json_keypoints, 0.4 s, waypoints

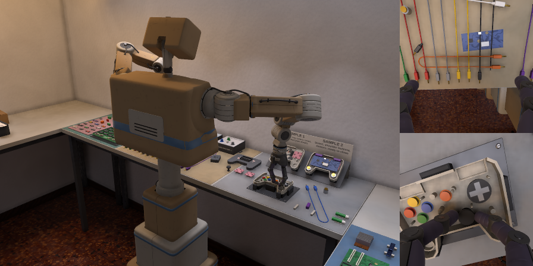R 314 -367 46, 0 0 -100, -36 -93 0, 21, tips 0 -19 146, 0 19 147. L 316 315 201, 0 0 -100, 0 -100 0, 126, tips 0 75 146, 0 -74 147. Base. Camera -980 -937 793, 74 58 -35, 61 -79 0
{"right": {"points": [314.2, -367.1, 165.9, 321.7, -347.8, 46.0, 307.1, -385.7, 45.9], "thumb": [0.0, -18.7, 145.8], "index": [0.0, 18.5, 146.7]}, "left": {"points": [316.0, 314.7, 321.4, 315.8, 241.7, 201.3, 315.8, 387.8, 201.4], "thumb": [0.0, 74.6, 146.0], "index": [0.0, -74.1, 146.5]}, "base": [0.0, 0.0, 0.000]}

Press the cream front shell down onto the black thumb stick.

{"right": {"points": [314.3, -367.4, 162.2, 321.4, -349.3, 42.3, 307.8, -384.6, 42.2], "thumb": [0.0, -17.7, 145.2], "index": [0.0, 16.6, 145.8]}, "left": {"points": [316.2, 315.0, 321.3, 315.9, 242.0, 201.3, 315.9, 388.1, 201.3]}}
